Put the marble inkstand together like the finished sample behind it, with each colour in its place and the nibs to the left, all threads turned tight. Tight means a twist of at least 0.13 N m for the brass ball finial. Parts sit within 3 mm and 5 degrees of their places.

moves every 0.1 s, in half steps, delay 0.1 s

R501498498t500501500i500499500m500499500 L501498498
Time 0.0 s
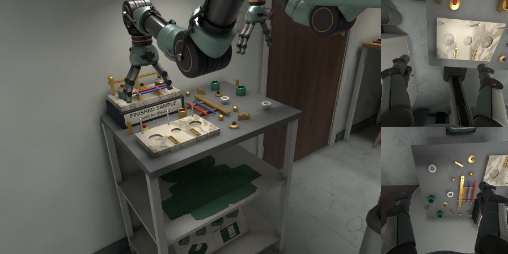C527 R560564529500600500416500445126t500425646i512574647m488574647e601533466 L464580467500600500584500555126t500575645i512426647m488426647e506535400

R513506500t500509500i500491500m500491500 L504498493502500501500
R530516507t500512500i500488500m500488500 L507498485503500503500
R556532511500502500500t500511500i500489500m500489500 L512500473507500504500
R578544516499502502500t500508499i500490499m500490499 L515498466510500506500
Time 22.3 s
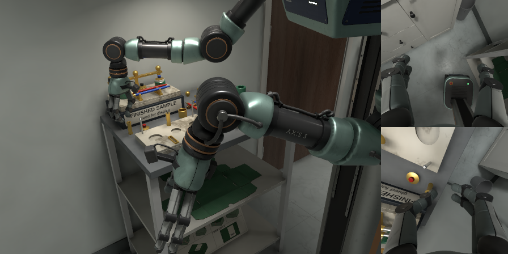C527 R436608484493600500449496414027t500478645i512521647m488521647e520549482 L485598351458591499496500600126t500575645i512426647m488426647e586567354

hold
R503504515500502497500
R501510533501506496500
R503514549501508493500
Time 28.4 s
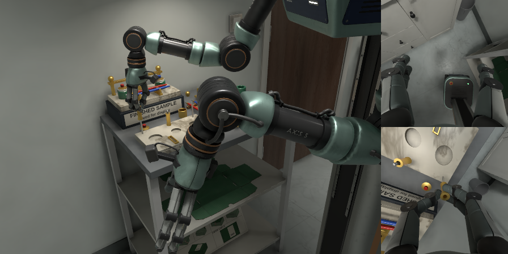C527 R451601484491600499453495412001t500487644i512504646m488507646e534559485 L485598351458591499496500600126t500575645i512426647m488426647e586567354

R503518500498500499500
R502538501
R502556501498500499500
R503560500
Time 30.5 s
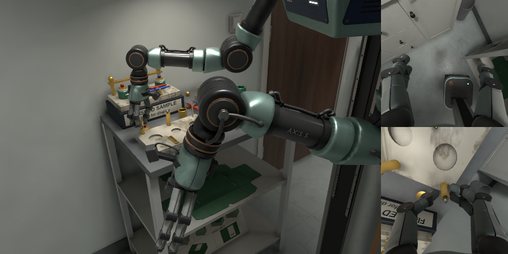C527 R451615484491600498453494412020t500481645i512518646m488518646e536559485 L485598351458591499496500600126t500575645i512426647m488426647e586567354

R501470498
R505452504t500499501i500501500m500501500
R508442512
R519448527501502498500
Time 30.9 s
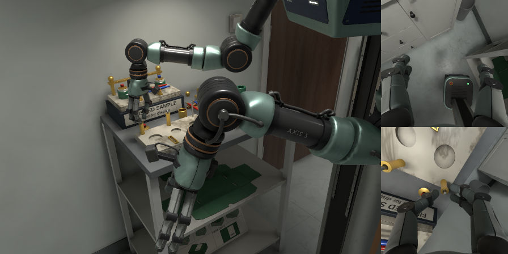C527 R451609485491600498453494412021t500481645i512519647m488519647e536559485 L485598351458591499496500600126t500575645i512426647m488426647e586567354

R531460547
R546474570500504497500
R557484587500506497500
R566492599500506497500
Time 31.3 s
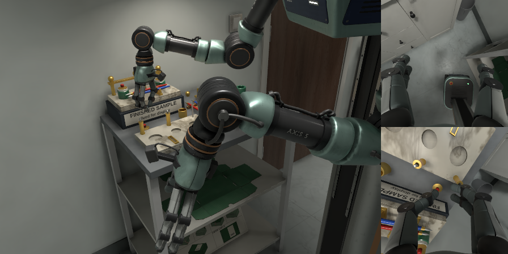C527 R458602495492600498451495413022t500480646i512519647m488519647e539559494 L485598351458591499497500600126t500575645i512426647m488426647e586567354

R569496605500506497500
R569494607500506497500
R572494610501506496500
R570496606501506496500
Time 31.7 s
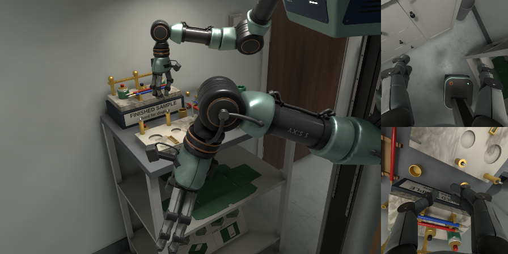C527 R471601517494600499447496415022t500480646i512519647m488519647e552553517 L485598352458591499497500600126t500575645i512426647m488426647e586567354

R569496607500506497500
R566496608501506498500
R565498609501508498500
R559510610500510497500
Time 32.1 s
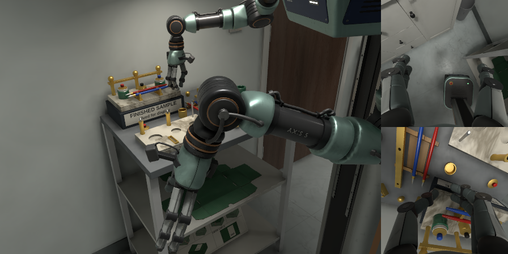C527 R485601540496600500444498417022t500480646i512519647m488519647e565535539 L485598352458591499497500600126t500575645i512426647m488426647e586567354

R549526609500510497500
R542542606500510497500
R539552606503510497500
R535552595501510498500
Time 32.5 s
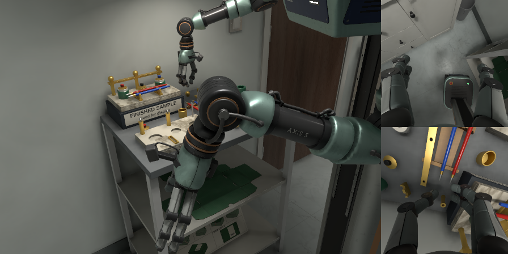C527 R495608562498600499438498422022t500480646i512519647m488519647e569522547 L485598352458591499496500600126t500575645i512426647m488426647e586567354

R530544580501508498500
R525536563501506498500
R520526548501504498500
R512516529
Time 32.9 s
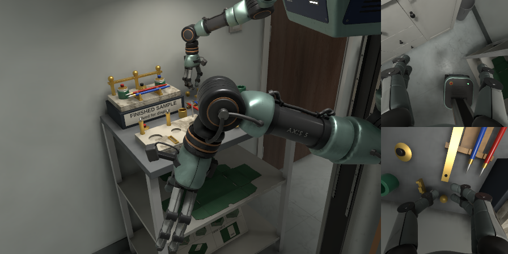C527 R500616577499600499434499425022t500480646i512519647m488519647e566528544 L485598352458591499496500600126t500575645i512426647m488426647e586567354

R507506511503502500500
R504500501
hold
hold
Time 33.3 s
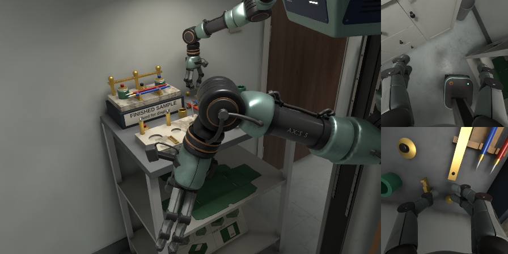C527 R501619581500600500433500426022t500480646i512519647m488519647e564530543 L485598352458591499496500600126t500575645i512426647m488426647e586567354

hold
hold
R500496497
hold
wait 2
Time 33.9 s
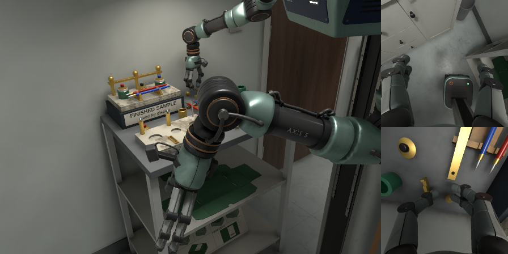C527 R501618581500600500433500426022t500480646i512519647m488519647e564530543 L485598352458591499496500600126t500575645i512426647m488426647e586567354

B497498502
B487492508
B473483516
B461475523
B452469528
